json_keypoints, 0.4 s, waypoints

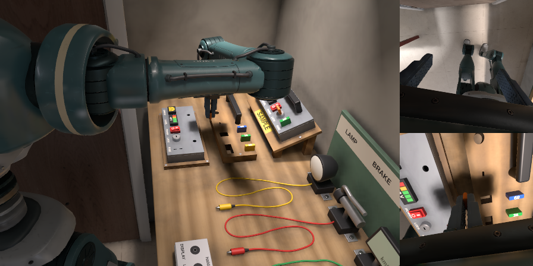R 425 -389 83, 1 0 -100, 32 -95 1, 6. L 293 196 299, 0 0 -100, 0 -100 0, 110. Base. Camera -404 -463 650, 78 10 -61, 14 -99 2
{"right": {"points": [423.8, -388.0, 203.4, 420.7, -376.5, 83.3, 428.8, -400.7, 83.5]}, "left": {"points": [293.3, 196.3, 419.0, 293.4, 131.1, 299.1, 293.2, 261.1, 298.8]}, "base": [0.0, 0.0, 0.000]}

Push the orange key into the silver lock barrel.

{"right": {"points": [356.5, -325.1, 219.9, 353.6, -316.2, 99.9, 359.7, -335.2, 100.0]}, "left": {"points": [293.1, 196.4, 419.0, 293.3, 131.2, 299.2, 293.1, 261.2, 298.9]}, "base": [0.1, 0.0, 0.000]}
